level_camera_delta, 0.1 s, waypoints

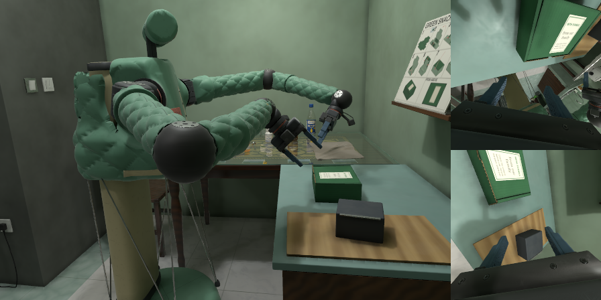R 260 263 998, 69 71 -15, 69 -71 -16, 76. L 398 283 1335, -56 75 -36, -19 -53 -83, 77. Base. Camera 463, -1 23 97, 100 6 0

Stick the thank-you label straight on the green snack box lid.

R501500500499499500500 L506496525500501500500 B500500500
